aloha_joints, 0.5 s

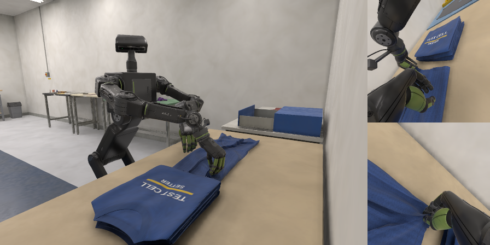R joints 77 26 -89 52 69 -51 28, 682 -214 837, -9 -1 -100, 99 7 -9, 0, tips 16 41 125, 23 52 126, 3 50 125, -13 47 121, -28 49 110. L joints 66 8 -81 89 41 -59 39, 493 -134 868, 7 -7 -100, -71 70 -10, 14, tips 15 -33 124, 21 -61 125, 4 -62 125, -12 -62 122, -27 -64 109. Torso joints 404. Base. Camera 1008 -949 1202, -53 82 -21, 84 54 0
[1.158, 0.148, -1.410, 1.551, 0.716, -1.036, 0.680, 0.14, 0.015, -0.033, 0.124, 0.021, -0.061, 0.125, 0.004, -0.062, 0.125, -0.012, -0.062, 0.122, -0.027, -0.064, 0.109, 1.350, 0.457, -1.549, 0.901, 1.201, -0.883, 0.493, 0.00, 0.016, 0.041, 0.125, 0.023, 0.052, 0.126, 0.003, 0.050, 0.125, -0.013, 0.047, 0.121, -0.028, 0.049, 0.110, 0.404, 0.000, 0.000, 0.000]

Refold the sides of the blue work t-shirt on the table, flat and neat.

[1.108, 0.093, -1.448, 1.446, 0.731, -0.929, 0.572, 0.15, 0.015, -0.033, 0.124, 0.021, -0.061, 0.125, 0.004, -0.062, 0.125, -0.013, -0.062, 0.122, -0.027, -0.064, 0.109, 1.339, 0.360, -1.517, 0.708, 1.298, -0.939, 0.342, 0.00, 0.019, 0.074, 0.107, 0.019, 0.031, 0.116, 0.005, 0.041, 0.120, -0.013, 0.047, 0.122, -0.028, 0.049, 0.110, 0.404, 0.000, 0.000, 0.000]
